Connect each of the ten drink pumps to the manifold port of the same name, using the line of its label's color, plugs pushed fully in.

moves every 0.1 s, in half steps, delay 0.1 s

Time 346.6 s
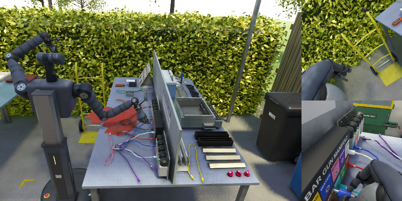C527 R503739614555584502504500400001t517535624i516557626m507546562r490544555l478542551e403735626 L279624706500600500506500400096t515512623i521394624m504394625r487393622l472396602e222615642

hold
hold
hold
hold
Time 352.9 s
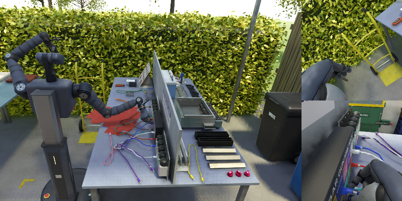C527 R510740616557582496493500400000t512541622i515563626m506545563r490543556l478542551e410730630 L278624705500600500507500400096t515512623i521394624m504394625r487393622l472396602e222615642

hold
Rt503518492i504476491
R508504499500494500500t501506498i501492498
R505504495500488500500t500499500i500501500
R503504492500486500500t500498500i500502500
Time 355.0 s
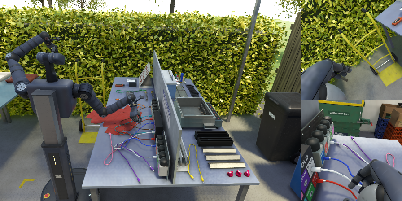C527 R487729600550586490478501403009t515530624i515566626m506543570r490541562l478539556e399730638 L279624706500600500506500400096t515512623i521394624m504394625r487393622l472396602e222615642

R435518430505526515500m500500502r500500502e498478532
R439528429507522516500m500500502r500500502e501486518
R439534430507520516500r500500502
R439534430507518516500
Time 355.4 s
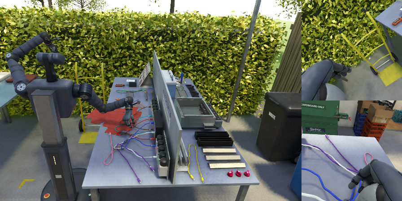C527 R470733583536592484455502410010t514529624i515566626m506543573r490541564l479539559e399726644 L279624706500600500506500400096t515512623i521394624m504394625r487393622l472396602e222615642

R439534430509518516500
R441532431507520516500
R449528440506516513500e523494498
R459522454506512511500e525488506
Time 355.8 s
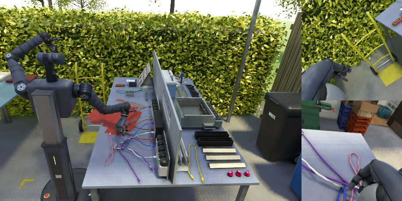C527 R457740570524596486445502417010t514529624i515566626m506543574r490541566l479539559e401728641 L279624706500600500506500400096t515512623i521394624m504394625r487393622l472396602e222615642

R476512475503508507500e516492501
hold
hold
hold
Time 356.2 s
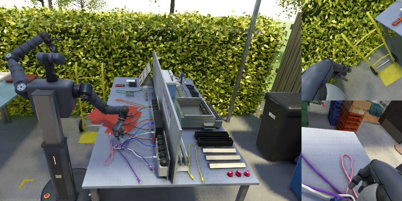C527 R450744561517598487438501421010t514529624i515566626m506543574r490541566l479539559e404726641 L279624706500600500506500400096t515512623i521394624m504394625r487393622l472396602e222615642

Rt501499500i500501500m500500501
Rt500490502i500511502m499501510
Rt500476502i502525502m498514535
Rt500466500i505533500m497543548
Rt501469497i507528497m499558539
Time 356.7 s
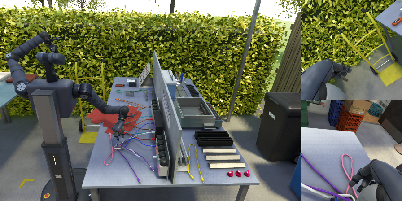C527 R450744562517598487438500421018t515524626i515572627m506543580r490541566l479539559e404726641 L279624706500600500506500400096t515512623i521394624m504394625r487393622l472396602e222615642

Rt501480496i506517496m502544517
Ri504508498m503524502
Rm502511499
hold
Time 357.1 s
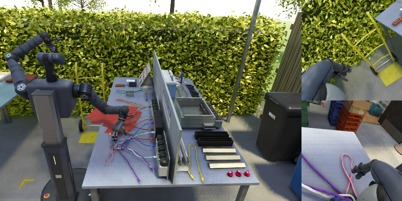C527 R450744562517598487438500421096t516489623i523605624m506599625r490541566l479539559e404726641 L279624706500600500506500400096t515512623i521394624m504394625r487393622l472396602e222615642

Rm500504500
R498504498t499513501i500493501m500490500
R496512497t499518501i500488501m500487500
R497518495t500517501i500487500m500488500
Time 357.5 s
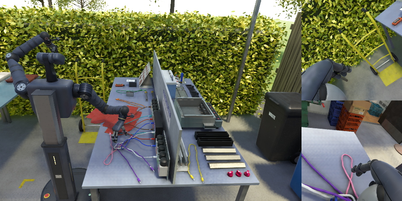C527 R450744562517598487438500421096t516488623i523606624m507606625r490541566l479539559e404726641 L279624706500600500506500400096t515512623i521394624m504394625r487393622l472396602e222615642

R495520495t500514500i500488500m500488500
R495520495t500514500i500488500m500488500
R495520495t500513500i500487500m500488500
R497514495t500512500i500488500m500488500
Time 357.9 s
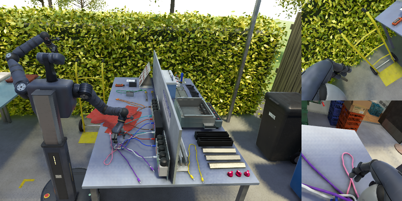C527 R449748560517598487438500421061t515511624i523587625m506587625r490541566l479539559e402727641 L279624706500600500506500400096t515512623i521394624m504394625r487393622l472396602e222615642

R498506498500500502500t500509500i500488500m500488500
Rt500508500i500488500m500488500
R500500500t500508500i500488500m500488500
Rt500501500i500497500m500498500
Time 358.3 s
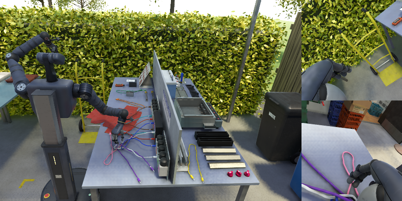C527 R448750560516598487438500421033t515524624i523572625m506572625r490541566l479539559e401728641 L279624706500600500506500400096t515512623i521394624m504394625r487393622l472396602e222615642

Rt501509498i500495499m500495499r500500499l500501499
Rt500503500i500496500m500496500r500500501l500501500
hold
Rt500500501r500500501l500500501
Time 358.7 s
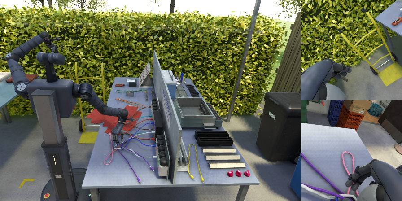C527 R448750560516598487438500421018t515531623i523564625m506565625r490541565l479539559e401728641 L279624706500600500506500400096t515512623i521394624m504394625r487393622l472396602e222615642

Rt501509498i500496499m500495499r500500499l500500499
Rt500501500i501500500m500499500r499500500l500499500
Ri500501500m500501500
hold
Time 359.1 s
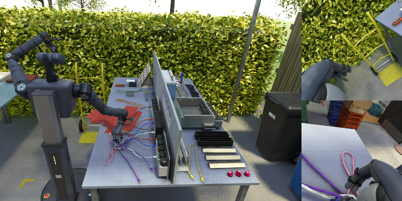C527 R448750560516598487438500421011t516535623i523561625m506561625r490540566l479539559e401728641 L279624706500600500506500400096t515512623i521394624m504394625r487393622l472396602e222615642

hold
hold
hold
Rr501500500
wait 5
R500514500502498500500
R500528500504496503500
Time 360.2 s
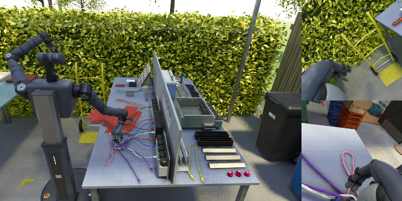C527 R448750560516598487438500421016t515532624i523563625m506563625r491540566l478539559e401728641 L279624706500600500506500400096t515512623i521394624m504394625r487393622l472396602e222615642

R500534500504496503500
R500532500504496503500
R500518500
R500506500
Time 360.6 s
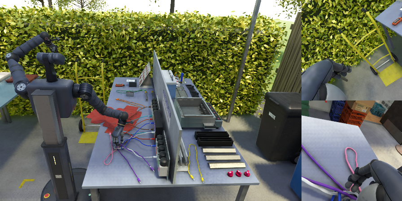C527 R448757560514598490440501420016t515532624i523563625m506563625r491540566l478539559e400729640 L279624706500600500506500400096t515512623i521394624m504394625r487393622l472396602e222615642

hold
hold
Rt500503500i500496500m500496500
Rt500504500
Ri500495500m500495500
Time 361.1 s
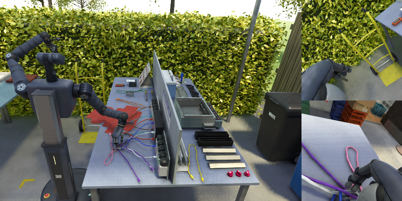C527 R448758560514598490441501419015t515532624i523562625m506562625r491540566l478539559e399729640 L279624706500600500506500400096t515512623i521394624m504394625r487393622l472396602e222615642

Rt500504500i500495500m500495500
Rt500503500i500495500m500495500
Rt500503500i500495500m500495500
Rt500504500i500495500m500495500
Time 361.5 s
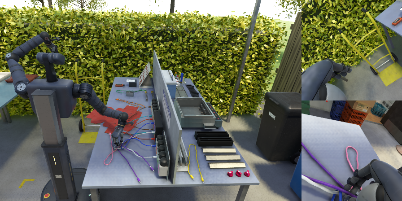C527 R448758560514598490441501419005t515536624i524557625m506557625r491540566l478539559e399729640 L279624706500600500506500400096t515512623i521394624m504394625r487393622l472396602e222615642

Rt500505500i500494500m500494500
Rt500507499i500493499m500493499
Rt500505499i500495499m499496499
R500500500t500514496i498493498m499492496r500500499l500501499
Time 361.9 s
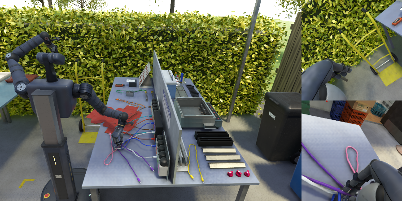C527 R448758560514598490441501419003t516535626i524552626m507553627r491540566l478539559e399729640 L279624706500600500506500400096t515512623i521394624m504394625r487393622l472396602e222615642

Rt501523492i497490496m498489494r500500497l501501498
Rt502528489i496488495m498486492l501501497
Rt502527490r500500497
Rr499500497l500500498
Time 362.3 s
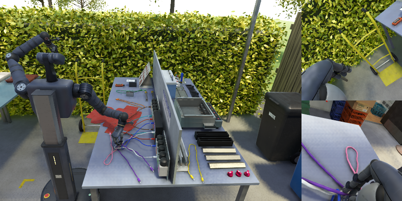C527 R448758560514598490441501420001t516535626i525551626m505553627r491540564l479540557e399729640 L279624706500600500506500400096t515512623i521394624m504394625r487393622l472396602e222615642

Rm504489494l500500498
Rr500500497l500500498
R500496500l501501498
R497476504498504500500r500501497l500501498
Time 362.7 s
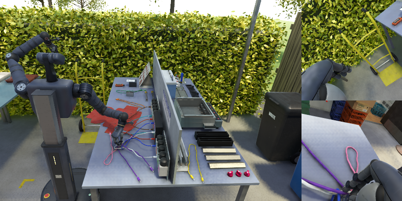C527 R448758560514598490441501419000t517537626i525553626m506551626r490540561l479540555e399729640 L279624706500600500506500400096t515512623i521394624m504394625r487393622l472396602e222615642

R495456507498506498500l500501498
R492444509498508498500r500501497l500500498e513492506
R492440509498508498500r500501498l500501498
R492436509498508498500
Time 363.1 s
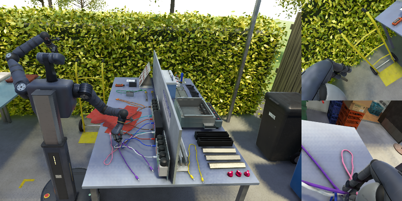C527 R447750561515598489437500422000t517537625i526553627m508550626r490541558l479541552e401727642 L279624706500600500506500400096t515512623i521394624m504394625r487393622l472396602e222616642

R492432509498508498500r499501499e531472522
R492428509496508497500r499501499e538460529
R492426511496510497500e538460525
R492424511498510498500r500501499e540454525
